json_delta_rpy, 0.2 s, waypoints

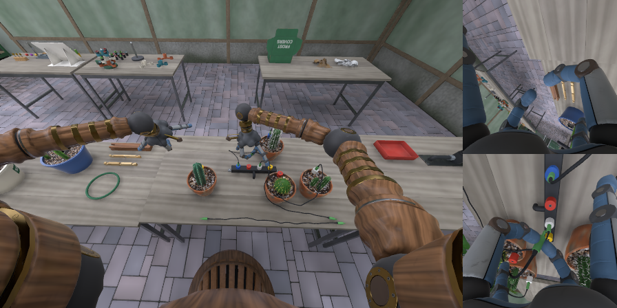R 686 -98 174, -18 -22 -96, 70 -71 3, 8, tips 0 -13 162, 124 0 174, 2 14 162, -116 0 177. L 698 376 298, 57 13 -81, -69 -48 -55, 25, tips 0 22 163, 144 0 159, 0 -23 163, -140 0 163. Base. Camera 114 5 889, 63 2 -77, 3 -100 0

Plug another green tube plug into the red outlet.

{"right": {"position": {"x": 2.8, "y": -0.1, "z": -47.7}, "rotation": {"roll": -1.1, "pitch": 3.6, "yaw": 2.5}, "grip": 0.00, "thumb": {"thumb_x": 0.0, "thumb_y": 16.8, "thumb_z": -14.9}, "index": {"index_x": 5.7, "index_y": 0.0, "index_z": -4.0}, "middle": {"middle_x": -1.8, "middle_y": -26.0, "middle_z": -22.9}, "ring": {"ring_x": -0.2, "ring_y": 0.1, "ring_z": -0.1}}, "left": {"position": {"x": 0.2, "y": -0.1, "z": 0.2}, "rotation": {"roll": 0.1, "pitch": 0.0, "yaw": 0.0}, "thumb": {"thumb_x": 0.0, "thumb_y": -0.1, "thumb_z": 0.0}, "index": {"index_x": 2.4, "index_y": 0.0, "index_z": -2.3}, "middle": {"middle_x": 0.2, "middle_y": -0.4, "middle_z": 0.1}, "ring": {"ring_x": -4.8, "ring_y": 0.0, "ring_z": -4.8}}, "base": {"forward": 0.0, "left": 0.1, "turn_left": 0.0}}
